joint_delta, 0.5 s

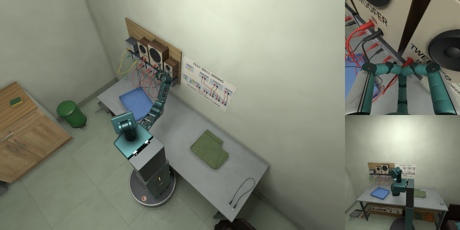R joints 74 74 69 52 -93 97, 380 -617 409, 39 -61 -69, -90 -39 -17, 1, tips 0 -10 137, 5 3 134, -9 5 138. Torso joints 555. Base. Camera -473 150 1620, 36 -37 -86, -72 -69 0

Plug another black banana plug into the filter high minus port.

R510505609507429594521t500490500i511507503m492504498
